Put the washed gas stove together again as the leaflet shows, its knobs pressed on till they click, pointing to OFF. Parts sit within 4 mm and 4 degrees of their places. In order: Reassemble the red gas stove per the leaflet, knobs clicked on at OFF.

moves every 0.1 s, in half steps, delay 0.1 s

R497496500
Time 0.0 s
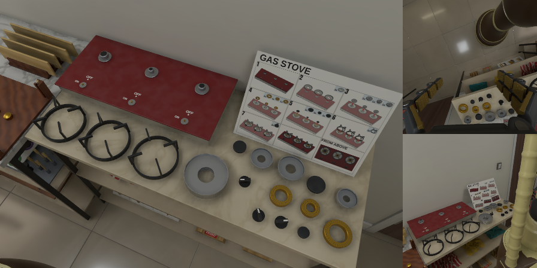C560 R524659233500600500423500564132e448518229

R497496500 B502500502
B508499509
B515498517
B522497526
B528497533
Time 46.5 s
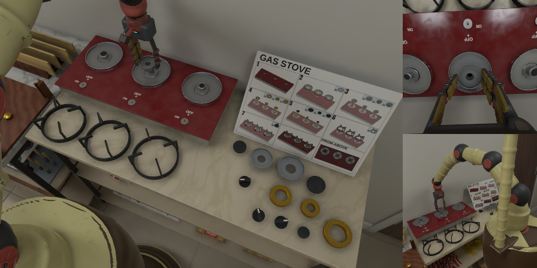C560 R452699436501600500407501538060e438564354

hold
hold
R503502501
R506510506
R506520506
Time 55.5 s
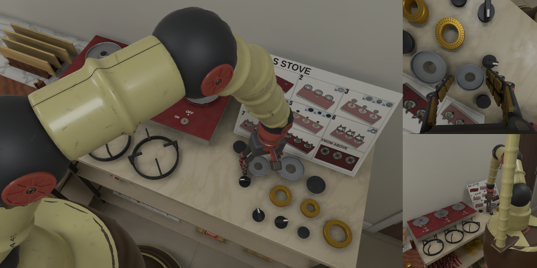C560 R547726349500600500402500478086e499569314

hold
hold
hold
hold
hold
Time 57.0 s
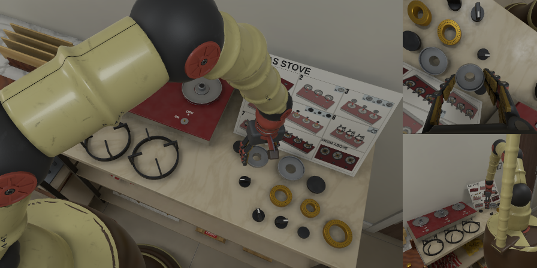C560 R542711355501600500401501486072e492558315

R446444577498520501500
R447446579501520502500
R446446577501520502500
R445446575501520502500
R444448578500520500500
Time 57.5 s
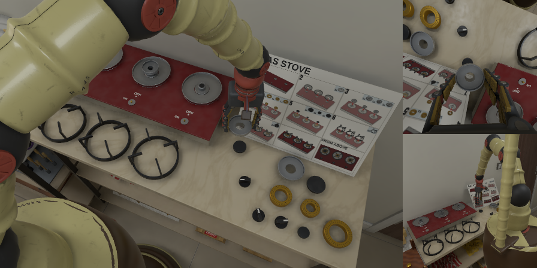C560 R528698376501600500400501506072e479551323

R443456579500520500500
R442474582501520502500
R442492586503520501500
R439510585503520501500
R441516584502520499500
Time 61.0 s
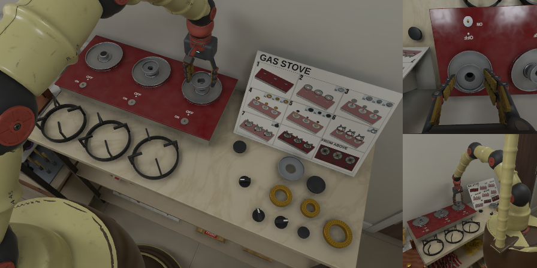C560 R500702418500600500407500537072e464564345

R500520500
R501516497
R501510497
R500508496
hold
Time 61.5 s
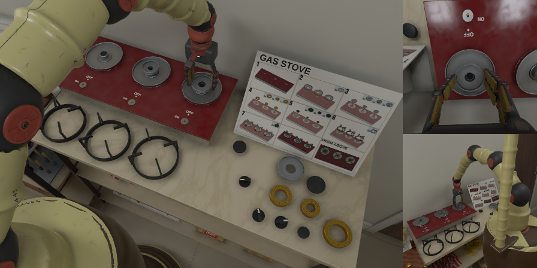C560 R500707419500600500407500537072e465568347

hold
hold
hold
R499498498
hold
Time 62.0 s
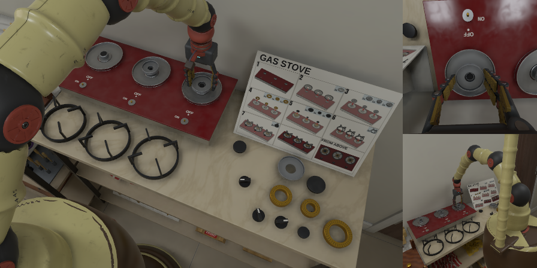C560 R500707419500600500407500537072e465568347

hold
R499498498500500500514
hold
hold
hold
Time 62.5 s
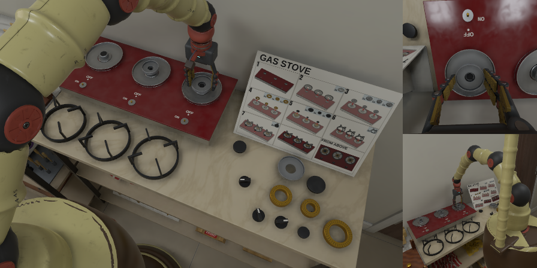C560 R500707419500600500407500537073e465568347

hold
R501496497
hold
hold
R501484497
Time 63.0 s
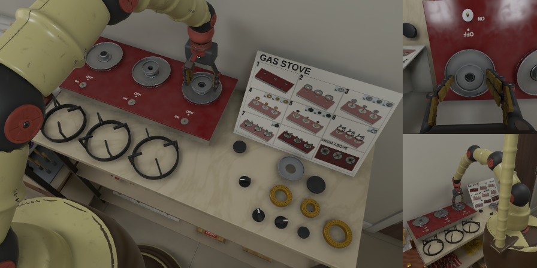C560 R500707419500600500407500537086e465568347

R501464497
R509442488500500500516
R524426469500498500500
R540416456500494500500
R549416448500494500500
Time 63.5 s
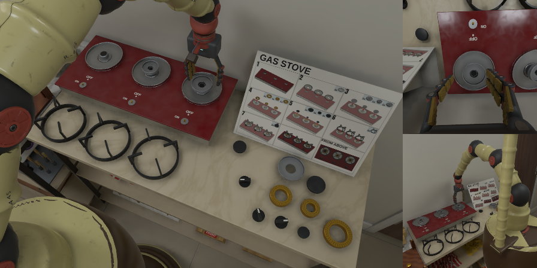C560 R505692414501600501406501535089e465557340

R554418444498494501500
R555420443498494501500
R557426442498494501500
R562438437498494501500
R567464430498494501500
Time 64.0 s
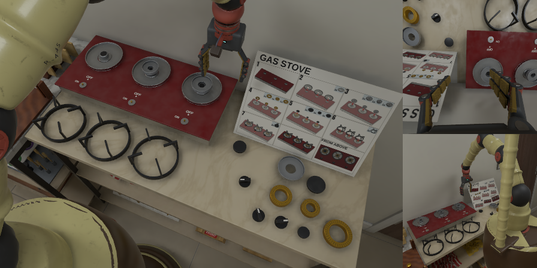C560 R520673399500600501404500530102e470544327

R570500428499494498500
R569534426499494498500
R567550430497494499500
R563554432497496499500
R562556434499494498500
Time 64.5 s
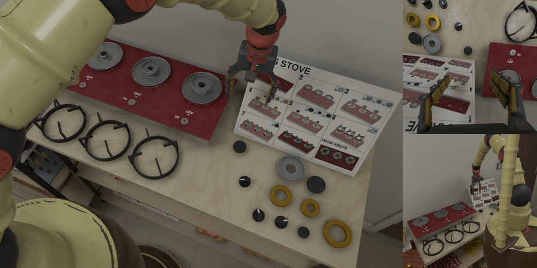C560 R539682380500600500403500524102e481548320

R560554434501494497500
R560554434501494497500
R560554434499494498500
R561556433499494498500
R561556433500494500500
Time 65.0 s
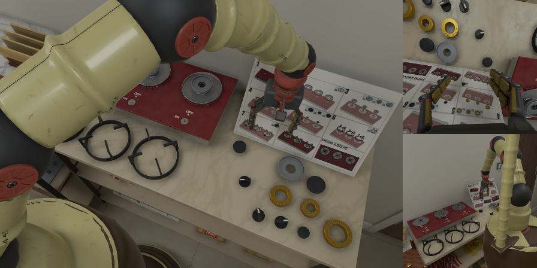C560 R557697363500600500402500519102e495558315

R560556434502494499500
R557556437501494497500
R553558442
R540556456499496498500
R521548475499496498500
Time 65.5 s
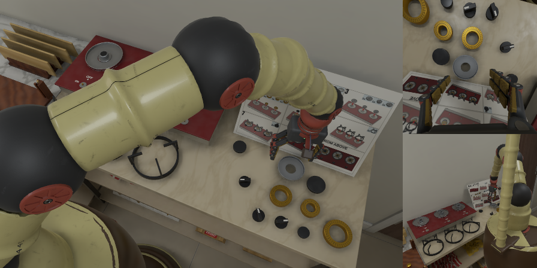C560 R572714348499600500401499514102e507572309

R506530490
R499510498
hold
R496496497
hold
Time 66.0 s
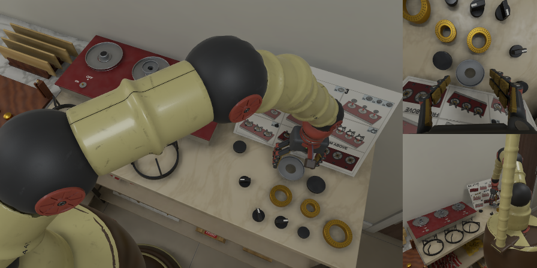C560 R573718347500600500401500513102e508575309

hold
hold
hold
hold
hold
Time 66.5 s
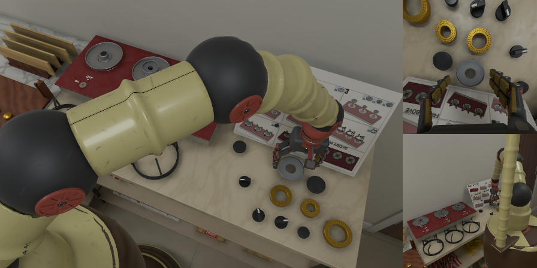C560 R573719346500600500401500513102e508575309

R496494500
R494494501
hold
hold
hold
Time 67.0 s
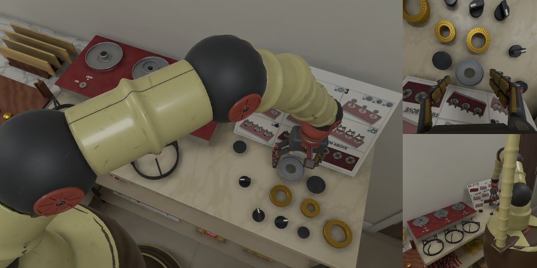C560 R573718347500600500401500513102e508575309

R497510499
R496522497
R496530497
R497526499501500497472
R496520497
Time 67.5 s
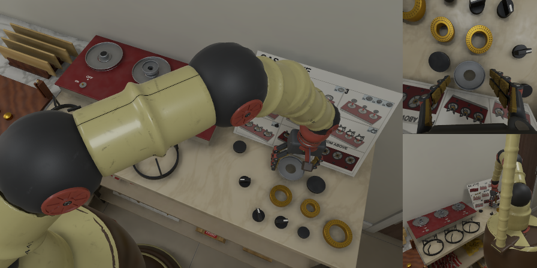C560 R573725347500600500401500513102e509579310

R496510497
R497500499500500500500
hold
hold
hold
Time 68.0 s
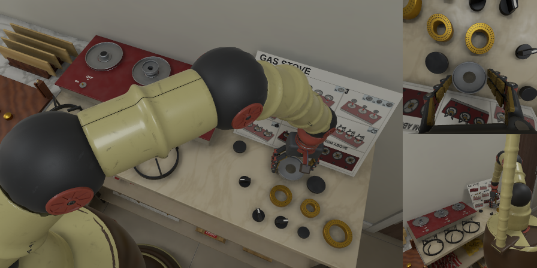C560 R572726347500600500401500513085e509581310

hold
hold
hold
R497478499
R494458501
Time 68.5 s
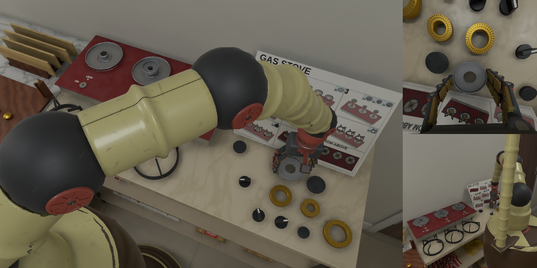C560 R572725347500600499401500513084e509580310

R480434513
R455428526500502500500
R432436543500504500500
R418450554
R411460557499504503500
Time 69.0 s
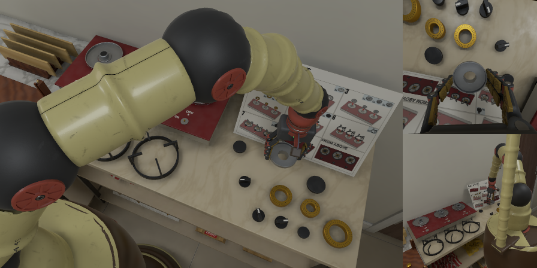C560 R559710355501600500401501515084e499565313

R410462560499504503500
R410462560501504502500
R409462558501504502500
R409464558501504502500
R409466558501504502500
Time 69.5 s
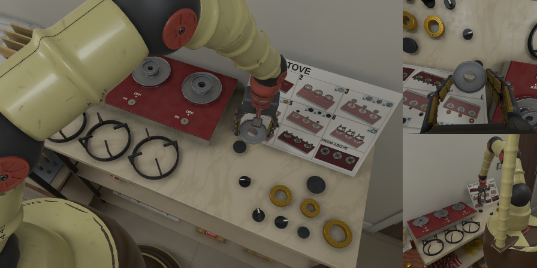C560 R536701371501600500402501519084e485554321

R407470559501504502500
R407476559500504500500
R406482562500504500500
R406488562501504502500
R406490562501504502500
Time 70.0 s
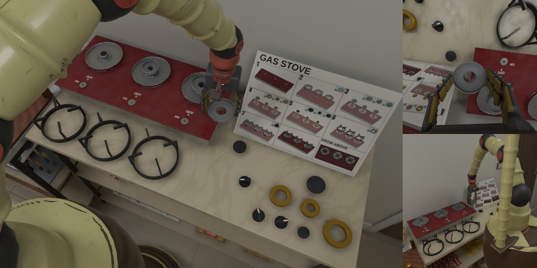C560 R511697387501600500403501523084e470549329

R405490560501504502500
R405490560
R406492562501504502500
R408494561
R408496561501504502500
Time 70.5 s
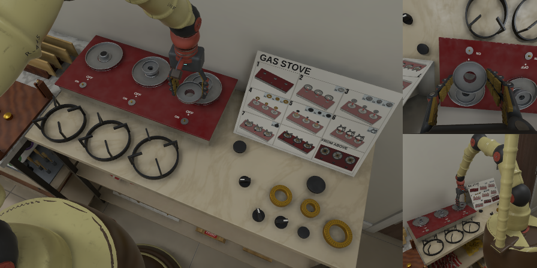C560 R485695404501600499404501526084e456550337

R407498559501504502500
R407498559501504502500
R407496559503504501500
R409496558
R409496558501504502500
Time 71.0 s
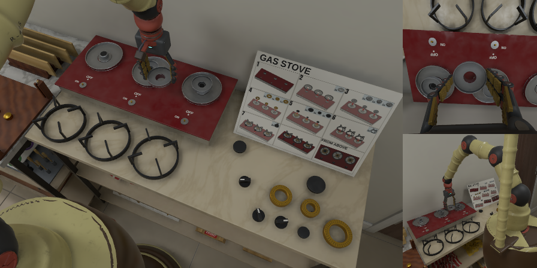C560 R460696420501600500405501530084e442553345

R409496558501504502500
R409496558501504502500
R410496560
R409498558501504502500
R409498558503504501500
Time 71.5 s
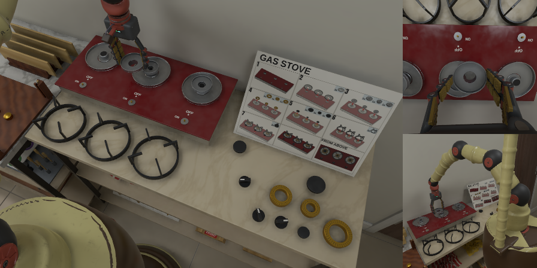C560 R435696436500600499406501533084e429561354

R409502558503504501500
R411504557503504501500
R414506556501504502500
R419506553
R435504540501502502500
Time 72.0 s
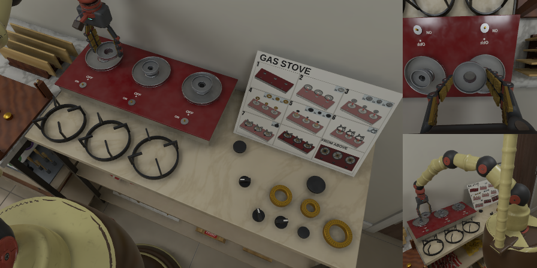C560 R411698452500600499407501536084e416574362

R455502526503502501500
R477500512
R496502500
hold
hold
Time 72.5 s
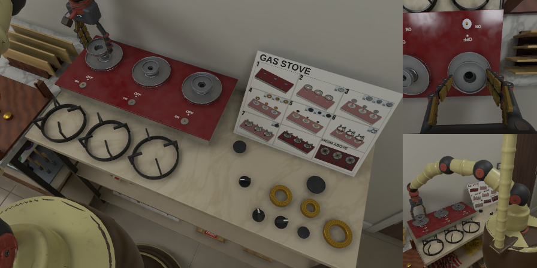C560 R404700456500600500407500537084e413579363

hold
hold
hold
hold
hold
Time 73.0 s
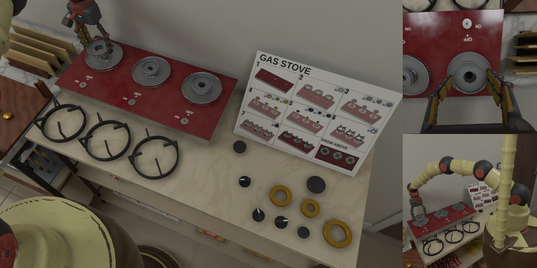C560 R404700456500600500407500537084e413579364

hold
hold
R504496495
R506494494
hold
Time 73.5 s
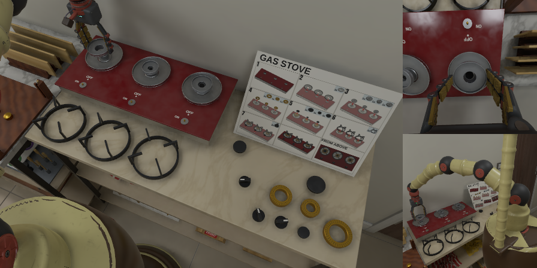C560 R405700456500600500407500537084e413579363

hold
hold
hold
hold
hold
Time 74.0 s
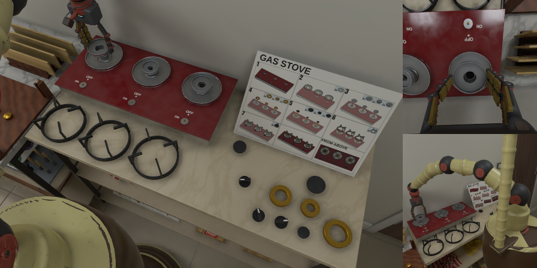C560 R405700456500600500407500537084e413579363

hold
R503504501
R506512506
R506520506
R504520503
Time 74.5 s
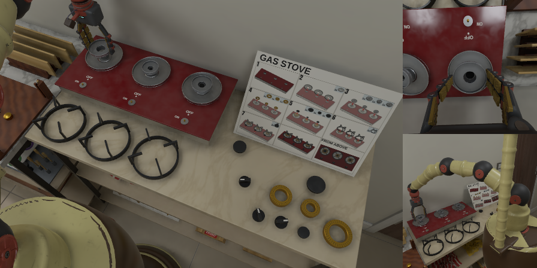C560 R406703458500600500407500537084e413582365

R502520499
R501514497
R502510495
R502506495
hold
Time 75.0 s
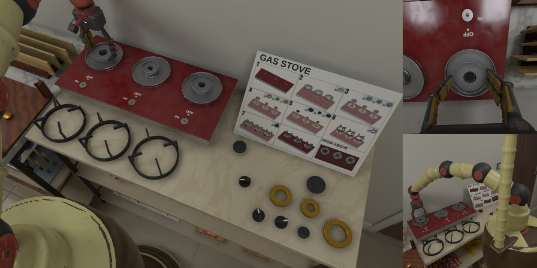C560 R406708458500600500407500537084e413586366

R501500497
hold
hold
hold
R501496497
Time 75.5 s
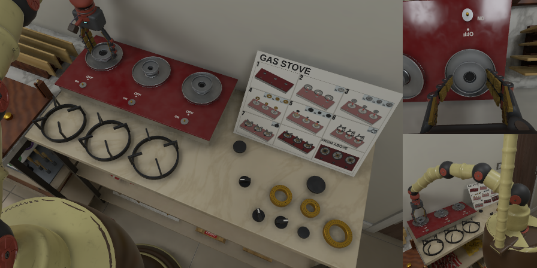C560 R406708458500600500407500537084e413586366

hold
hold
hold
R502494495
hold
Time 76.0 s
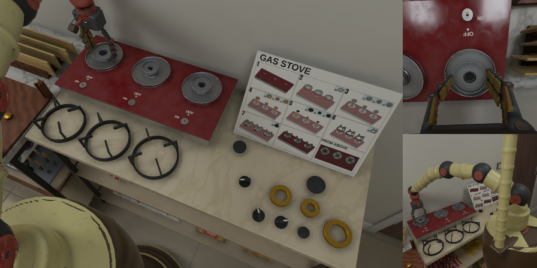C560 R406708458500600500407500537084e413586366

hold
hold
R501496497500500500514
hold
hold
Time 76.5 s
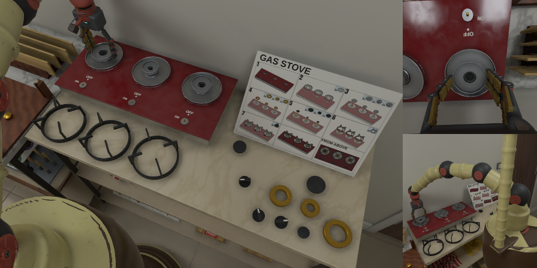C560 R406708458500600500407500537084e413586366

hold
hold
hold
hold
hold
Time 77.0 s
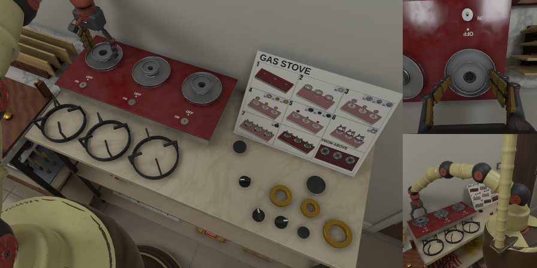C560 R406708458500600500407500537098e413586366

R502490495
R502474495
R507456492
R532450471500500500497
R558458448
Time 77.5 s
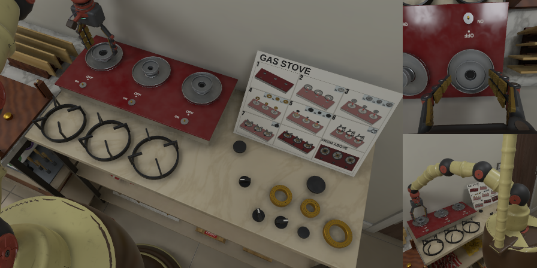C560 R408701456500600500407500537098e415579363

R577474433
R585488427
R586498424
R584498425
R584496425
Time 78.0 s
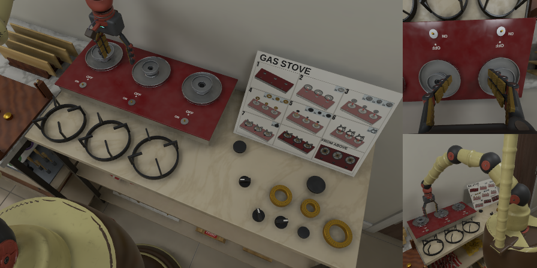C560 R430698438500600501407500537095e427563355

R586494424
R586496424
R586496424
R587496426
R587496426
